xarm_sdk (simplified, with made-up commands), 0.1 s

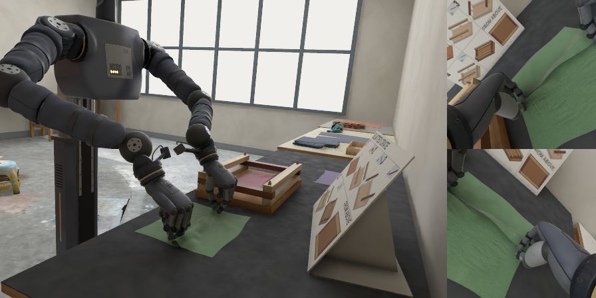R 610 -305 813, -1 0 -100, 99 13 -1, 0, tips 15 38 122, 18 49 121, 7 45 63, -10 43 56, -22 42 51. L 608 -96 814, -1 -1 -100, -99 11 1, 0, tips 15 -37 123, 17 -52 123, 7 -45 62, -10 -43 56, -22 -42 51. Base. Camera 1021 -884 1160, -45 87 -19, 88 47 8
right.set_servo_cartesian([610.4, -305.4, 813.3, -179.2, 0.1, 97.5])
right.set_gripper_position(0)
right.move_thumb(15.2, 38.1, 122.5)
right.move_index(17.5, 48.7, 121.5)
right.move_middle(6.6, 44.7, 63.0)
right.move_ring(-10.0, 43.2, 56.0)
right.move_little(-21.9, 42.1, 50.8)
left.set_servo_cartesian([608.0, -95.8, 813.5, 179.4, -0.5, -96.2])
left.set_gripper_position(0)
left.move_thumb(15.4, -36.7, 122.6)
left.move_index(17.3, -52.3, 122.7)
left.move_middle(6.6, -45.0, 62.4)
left.move_ring(-10.5, -43.0, 55.9)
left.move_little(-21.9, -41.6, 51.1)
base.move(0.0, 0.0, 0.0)

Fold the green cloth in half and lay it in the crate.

right.set_servo_cartesian([613.5, -306.5, 811.1, -179.2, 0.1, 97.5])
right.move_thumb(16.3, 52.1, 117.5)
right.move_index(18.6, 42.0, 118.5)
right.move_middle(6.6, 44.8, 63.1)
right.move_ring(-10.2, 43.5, 55.9)
right.move_little(-21.5, 42.1, 50.7)
left.set_servo_cartesian([610.0, -94.8, 810.4, 179.2, -0.3, -96.2])
left.move_thumb(17.2, -50.6, 117.6)
left.move_index(18.9, -42.5, 118.6)
left.move_middle(6.6, -44.4, 63.3)
left.move_ring(-10.7, -43.4, 55.6)
left.move_little(-21.5, -41.6, 51.1)
